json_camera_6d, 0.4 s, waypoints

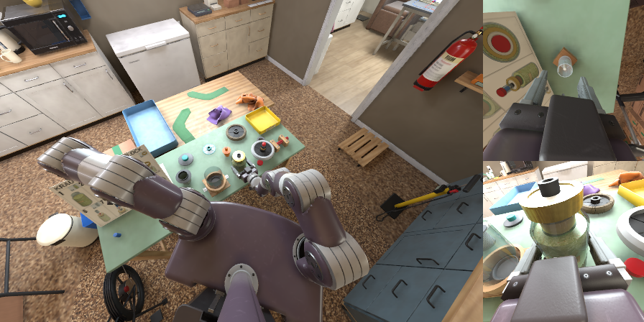R -11 20 974, -54 -57 62, 83 -48 28, 90. L -487 216 828, -1 50 87, 16 86 -49, 62. Base. Camera 938, 0 -50 -87
{"right": {"position": [-0.011, 0.020, 0.974], "rotation": [-0.141, -0.667, -0.732, 0.829, -0.483, 0.281], "gripper": 0.090}, "left": {"position": [-0.487, 0.216, 0.828], "rotation": [0.988, -0.131, 0.085, 0.156, 0.856, -0.494], "gripper": 0.062}, "base": [0.000, 0.000, 0.000]}

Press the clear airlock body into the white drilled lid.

{"right": {"position": [-0.011, 0.020, 0.974], "rotation": [-0.141, -0.666, -0.733, 0.828, -0.485, 0.281], "gripper": 0.079}, "left": {"position": [-0.482, 0.225, 0.844], "rotation": [0.988, -0.129, 0.084, 0.153, 0.856, -0.494], "gripper": 0.062}, "base": [0.000, 0.000, 0.000]}
